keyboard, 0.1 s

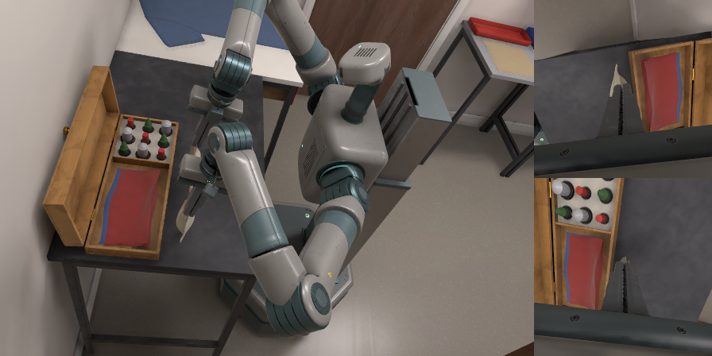R 13 869 811, -21 98 -1, 98 21 2, 2. L 17 869 589, -21 98 0, -98 -21 -2, 2. Base. Camera 1054, 18 76 63, 97 -23 0

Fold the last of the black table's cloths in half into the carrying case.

R> a12 j1 x1 L> a11 j1 x1
